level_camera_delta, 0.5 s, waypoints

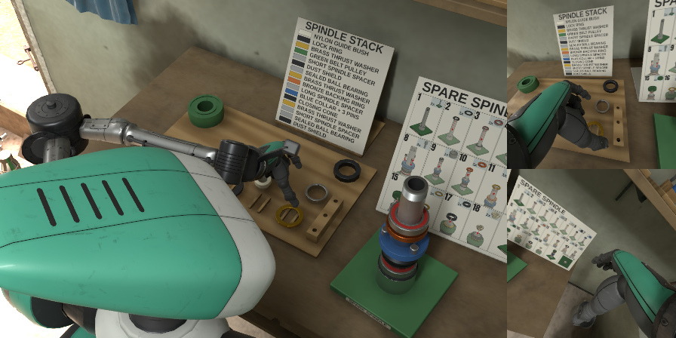R 430 645 445, 1 100 2, 59 -2 81, 96, tips 15 -12 123, 21 106 124, 4 106 125, -13 107 122, -28 104 102. L 39 910 783, 45 89 -4, -12 1 -99, 56, tips 15 2 125, 15 -96 126, 6 -44 74, -10 -40 66, -22 -39 60. Base. Camera 1050, -4 74 67, 100 5 0

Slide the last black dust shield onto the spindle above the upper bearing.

R500500500 L377546571500430503501t500501500i500500500m500500500r500500499l501500500 B500500500
